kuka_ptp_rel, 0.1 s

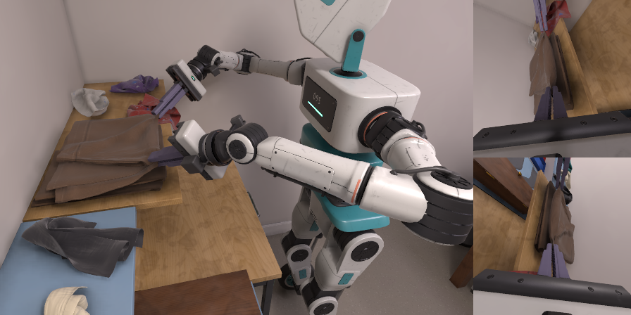R joints 83 52 -67 109 -107 46 -48, 601 -90 1184, 67 60 -45, 56 0 83, 4. L joints 116 62 -109 108 -83 28 -62, 601 156 1183, 67 -59 -45, -56 0 -83, 6. Torso joints 402. Base. Camera 546 756 1575, -18 -81 -55, -98 20 3

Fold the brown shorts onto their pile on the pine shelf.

R: PTP_REL {A1 -0.05, A2 -0.07, A3 -0.02, A4 -0.08, A5 -0.08, A6 -0.04, A7 -0.01}
R: GRIP(0.0)
L: PTP_REL {A1 0.18, A2 -0.06, A3 -0.24, A4 0.15, A5 -0.76, A6 -0.10, A7 0.92}
L: GRIP(4.1)
